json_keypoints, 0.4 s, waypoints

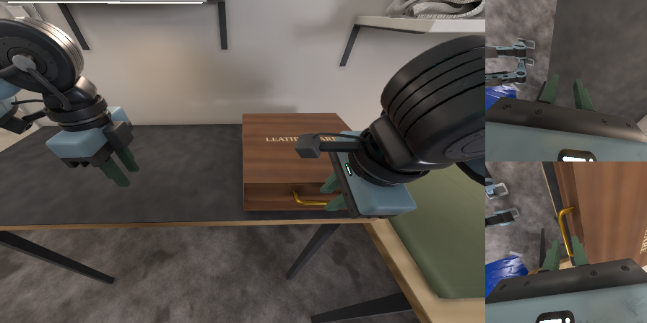R 402 -163 108, 26 -1 -97, 97 0 26, 23. L 456 239 114, 0 -1 -100, 100 1 0, 30. Base. Head 0 43. Camera 228 0 362, 73 0 -68, 0 -100 0
{"right": {"points": [370.9, -162.7, 223.6, 381.0, -163.4, 102.1, 422.4, -163.3, 113.1]}, "left": {"points": [455.5, 240.6, 234.0, 481.1, 239.7, 114.1, 430.9, 239.0, 113.9]}, "base": [0.0, 0.0, 0.000], "head": [-0.001, 0.752]}

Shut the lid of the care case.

{"right": {"points": [369.4, -162.1, 225.8, 378.4, -163.2, 104.0, 422.7, -162.8, 115.8]}, "left": {"points": [455.6, 240.5, 233.8, 483.7, 239.4, 113.9, 428.6, 239.3, 113.7]}, "base": [0.0, -0.2, 0.000], "head": [-0.005, 0.736]}
